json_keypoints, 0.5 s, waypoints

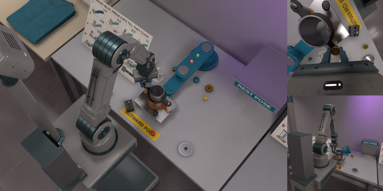R 405 38 144, 0 0 -100, -83 56 0, 27. Base. Camera -160 -522 1555, 32 33 -89, 68 -73 -3
{"arm": {"points": [405.6, 37.7, 264.0, 424.8, 25.0, 143.9, 385.9, 51.5, 144.1]}, "base": [0.0, 0.0, 0.000]}

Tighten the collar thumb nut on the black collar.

{"arm": {"points": [406.5, 37.8, 265.9, 415.5, 21.2, 145.9, 396.8, 53.4, 145.8]}, "base": [0.1, 0.0, 0.000]}
